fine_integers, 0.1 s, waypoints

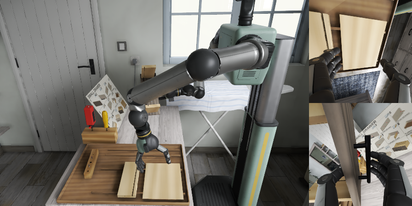R 523 -85 228, 98 19 -4, 12 -79 -60, 47, tips 0 -34 145, 23 31 146, 0 31 146, -23 31 147. L 490 400 109, -26 1 -97, -97 -1 26, 100, tips 0 60 145, 23 -58 147, 0 -58 147, -23 -58 147. Base. Camera 453 1106 725, 4 -91 -42, -100 -4 -2
52328,-8453,22763,-18836,4402,-16979,4720,0,-3405,14467,2303,3056,14619,0,3085,14598,-2303,3113,14653,48965,39978,10882,20960,-20797,-2835,9971,0,5980,14495,2303,-5756,14687,0,-5761,14694,-2303,-5788,14655,0,0,0

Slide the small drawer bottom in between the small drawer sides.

52272,-8420,22933,-18772,4392,-16980,3250,0,200,13051,2303,1003,14029,0,1041,14034,-2303,1122,14135,49152,39937,8205,20842,-20891,-2926,10043,0,6007,14546,2303,-5793,14682,0,-5852,14683,-2303,-5825,14739,11,31,-7
